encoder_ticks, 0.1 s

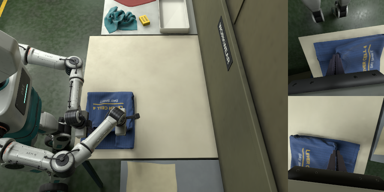R joints 87 23 -96 72 -86 72 53, 572 -88 55, 7 18 -98, -9 -98 -18, 5. L joints 77 -8 -87 84 68 -102 85, 393 -84 56, 14 16 -98, 8 98 17, 2. Torso joints 340. Base. Camera 619 -653 1310, 5 52 -85, 99 -10 0
3043,2312,951,2866,1067,2864,2656,5,2922,1953,1056,3005,2825,883,3016,2,340,0,0,2048

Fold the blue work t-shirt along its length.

3036,2321,955,2861,1075,2863,2639,3,2918,1936,1053,2977,2826,886,3007,3,340,0,0,2048
